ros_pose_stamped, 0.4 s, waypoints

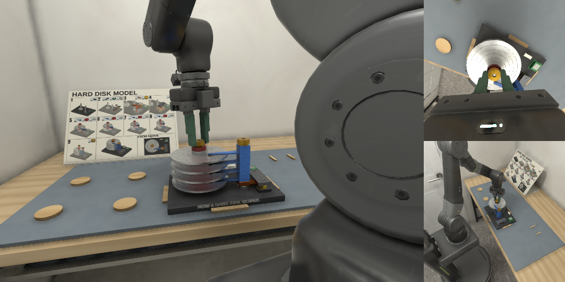R 452 42 143, -1 -2 -100, 37 -93 2, 27. Base. Camera -23 175 261, 92 -32 -24, -34 -94 -3
pose: {position: {x: 0.4521, y: 0.0423, z: 0.1432}, orientation: {x: 0.982, y: 0.187, z: -0.009, w: 0.010}}
gripper: {position: 0.0272}
base: {forward: 0.0000, left: 0.0000, turn_left: 0.000}

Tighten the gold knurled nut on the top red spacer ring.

pose: {position: {x: 0.4528, y: 0.0414, z: 0.1440}, orientation: {x: 0.970, y: -0.242, z: -0.013, w: 0.006}}
gripper: {position: 0.0162}
base: {forward: -0.0001, left: 0.0000, turn_left: 0.000}
